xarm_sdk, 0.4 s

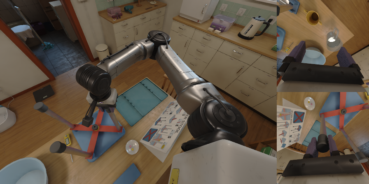R 387 -212 404, 0 0 -100, 94 33 0, 31. L 360 330 310, 0 0 -100, 0 100 0, 94. Base. Camera 188 -67 809, 22 -54 -81, -92 -38 0
right.set_servo_cartesian([386.5, -211.8, 404.1, 179.8, 0.1, 109.2])
right.set_gripper_position(277)
left.set_servo_cartesian([360.2, 329.6, 309.9, -180.0, 0.0, -180.0])
left.set_gripper_position(850)
base.move(0.0, 0.0, 0.0)

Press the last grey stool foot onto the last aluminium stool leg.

right.set_servo_cartesian([386.7, -211.6, 373.7, 180.0, 0.1, 109.1])
right.set_gripper_position(186)
left.set_servo_cartesian([360.2, 329.5, 309.8, -180.0, 0.0, -180.0])
base.move(0.1, 0.2, 0.0)
